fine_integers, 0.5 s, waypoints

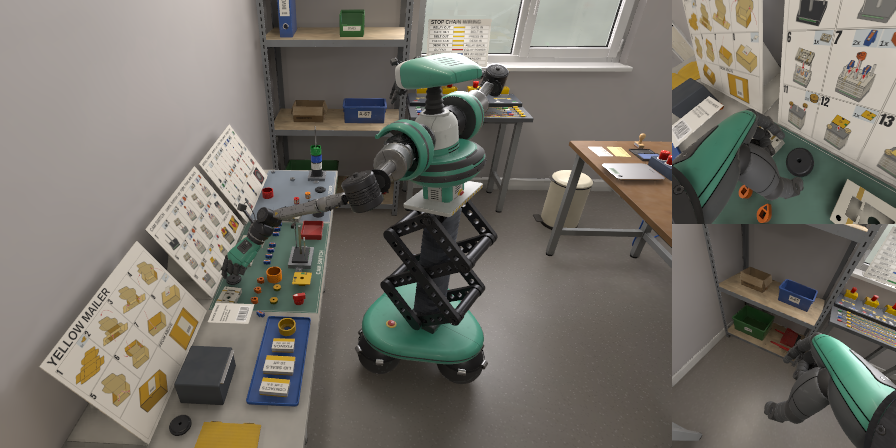R 480 -401 321, 30 24 -92, 62 -78 0, 43, tips 15 7 124, 15 86 125, 6 44 74, -10 40 66, -21 39 60. L 351 719 56, 34 1 -94, 3 -100 0, 42, tips 15 -7 124, 15 -86 126, 6 -44 74, -10 -40 66, -21 -39 59. Base. Camera -600 1348 942, 53 -65 -55, -78 -63 -1
48011,-40061,32140,-27909,-9768,-5635,4251,1536,730,12438,1489,8589,12550,641,4375,7394,-1010,4000,6617,-2114,3887,5968,35074,71908,5581,-30864,-477,-5368,4220,1513,-748,12418,1492,-8568,12561,626,-4367,7385,-999,-4035,6589,-2114,-3899,5944,0,0,0

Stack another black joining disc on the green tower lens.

48022,-40070,32135,-27918,-9741,-5642,4224,1536,721,12439,1493,8554,12548,643,4383,7349,-1016,3994,6612,-2154,3879,5968,36247,71957,1409,-30866,-476,-5366,4214,1516,-805,12419,1494,-8563,12561,628,-4368,7395,-997,-4078,6571,-2082,-3897,5941,-5,-7,-5
